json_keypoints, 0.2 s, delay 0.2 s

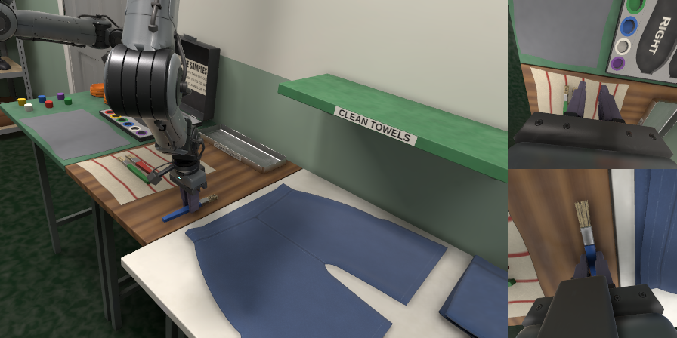R 147 -198 836, 16 0 -99, 1 -100 0, 16. L 210 229 970, 0 0 -100, 100 -2 0, 26. Base. Camera -375 -827 1426, 67 55 -49, 68 -72 12
{"right": {"points": [128.2, -197.9, 954.1, 146.8, -179.7, 835.6, 147.0, -215.9, 835.6]}, "left": {"points": [209.9, 228.7, 1089.6, 232.4, 228.2, 969.5, 186.7, 229.2, 969.7]}, "base": [0.0, 0.0, 0.000]}

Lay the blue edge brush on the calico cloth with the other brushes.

{"right": {"points": [128.9, -183.9, 1001.3, 146.6, -171.8, 882.8, 148.5, -192.1, 882.8]}, "left": {"points": [209.9, 228.7, 1089.6, 232.4, 228.2, 969.6, 186.7, 229.3, 969.7]}, "base": [-0.1, 0.0, 0.000]}
